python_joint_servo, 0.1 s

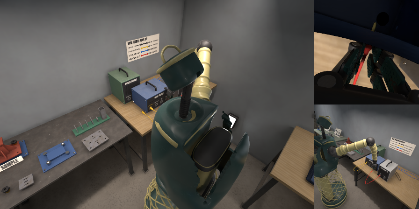R joints 141 49 -14 109 -68 -21 23, 586 -606 71, 14 -1 -99, -9 -100 0, 15. Torso joints 780. Base. Camera -215 487 1124, 51 -57 -64, -74 -68 1
arm.servo_j([2.463, 0.861, -0.248, 1.906, -1.179, -0.364, 0.402])
arm.gripper.move(0.015)
torso.move(0.780)
base.move(0.000, 0.000, 0.000)

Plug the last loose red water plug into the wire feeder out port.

arm.servo_j([2.465, 0.860, -0.251, 1.909, -1.179, -0.362, 0.402])
arm.gripper.move(0.000)
